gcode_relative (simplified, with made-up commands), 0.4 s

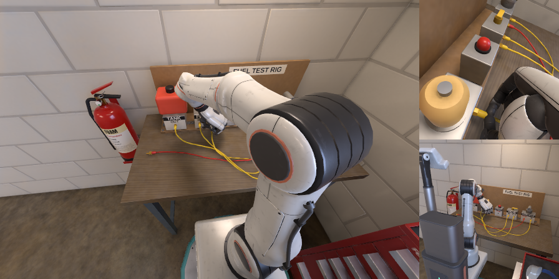R 565 63 898, 24 18 -95, -9 -97 -21, 0, tips 23 57 154, 26 75 156, 9 63 90, -14 60 80, -31 59 73. Base. Camera 16 145 1408, 68 -9 -73, -14 -99 0

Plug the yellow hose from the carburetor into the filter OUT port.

G91 G1 X4.1 Y1.0 Z0.2
M100 (ring) -0.8 1.3 0.0
M100 (base) -0.3 0.0 0.0
